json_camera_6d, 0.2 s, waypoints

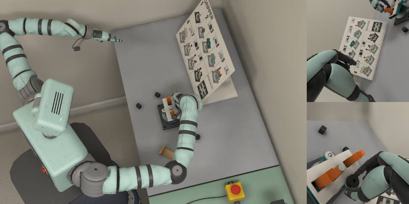R 113 14 1937, 7 44 90, -43 -80 43, 16, tips 13 19 104, 13 59 105, 5 36 62. L -193 -280 1958, 38 9 92, -92 -5 39, 61, tips 13 11 103, 13 -89 104, 5 -37 63. Base. Camera 1838, -7 -44 -89
{"right": {"position": [0.113, 0.014, 1.937], "rotation": [-0.901, 0.413, -0.129, -0.427, -0.798, 0.425], "gripper": 0.016, "thumb": [0.013, 0.019, 0.104], "index": [0.013, 0.059, 0.105], "middle": [0.005, 0.036, 0.062]}, "left": {"position": [-0.193, -0.280, 1.958], "rotation": [-0.081, 0.995, -0.061, -0.921, -0.051, 0.386], "gripper": 0.061, "thumb": [0.013, 0.011, 0.103], "index": [0.013, -0.089, 0.104], "middle": [0.005, -0.037, 0.063]}, "base": [0.000, 0.000, 0.000]}

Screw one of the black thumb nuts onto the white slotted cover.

{"right": {"position": [0.112, 0.013, 1.937], "rotation": [-0.886, 0.439, -0.146, -0.457, -0.782, 0.423], "gripper": 0.012, "thumb": [0.012, 0.023, 0.104], "index": [0.013, 0.056, 0.105], "middle": [0.005, 0.036, 0.062]}, "left": {"position": [-0.194, -0.279, 1.958], "rotation": [-0.081, 0.995, -0.061, -0.921, -0.051, 0.387], "gripper": 0.061, "thumb": [0.013, 0.010, 0.103], "index": [0.013, -0.089, 0.104], "middle": [0.005, -0.037, 0.063]}, "base": [0.000, 0.000, 0.000]}
